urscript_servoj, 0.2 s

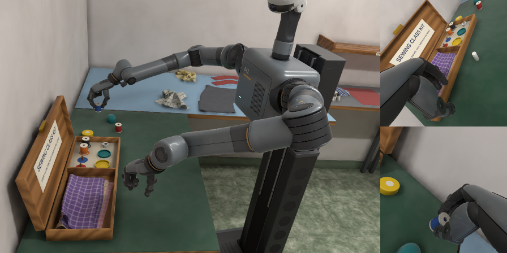R joints 25 72 -39 81 62 -33 22, 640 -513 884, 10 -1 -100, 99 -6 10, 21, tips 17 26 124, 25 64 124, 6 64 124, -14 42 56. L joints 86 80 -107 119 82 -22 9, 553 184 937, 1 1 -100, -65 76 0, 40, tips 17 -19 124, 26 -75 125, 6 -75 125, -13 -40 67. Torso joints 685. Camera 715 984 1625, -31 -82 -48, -95 29 12
servoj([0.4366, 1.2638, -0.6746, 1.4091, 1.0836, -0.5797, 0.3774]) # right
rq_move(198) # right
set_thumb([0.017, 0.026, 0.124]) # right
set_index([0.025, 0.064, 0.124]) # right
set_middle([0.006, 0.064, 0.124]) # right
set_ring([-0.014, 0.042, 0.056]) # right
servoj([1.5047, 1.3970, -1.8634, 2.0698, 1.4306, -0.3894, 0.1620]) # left
rq_move(149) # left
set_thumb([0.017, -0.019, 0.124]) # left
set_index([0.026, -0.075, 0.125]) # left
set_middle([0.006, -0.075, 0.125]) # left
set_ring([-0.013, -0.040, 0.067]) # left
set_torso([0.685])

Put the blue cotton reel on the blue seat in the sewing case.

servoj([0.4231, 1.2710, -0.6582, 1.4956, 0.9842, -0.6255, 0.5018]) # right
rq_move(239) # right
set_thumb([0.018, 0.038, 0.121]) # right
set_index([0.024, 0.058, 0.123]) # right
set_middle([0.006, 0.060, 0.123]) # right
set_ring([-0.013, 0.042, 0.057]) # right
set_thumb([0.017, -0.018, 0.124]) # left
set_ring([-0.013, -0.041, 0.067]) # left
